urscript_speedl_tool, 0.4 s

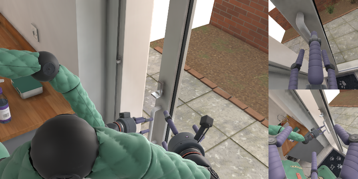R 159 625 662, -11 24 97, 99 -3 11, 102. L 117 945 1020, 77 27 58, 61 -4 -79, 56. Camera 2041, 4 60 80, 100 -7 0

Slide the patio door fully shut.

speedl(in_tool([0.000, 0.001, 0.000, 0.00, 0.00, 0.00]), a=5) # right
rq_move(0) # right
speedl(in_tool([0.016, 0.003, 0.099, -0.01, -0.02, 0.02]), a=5) # left
rq_move(123) # left
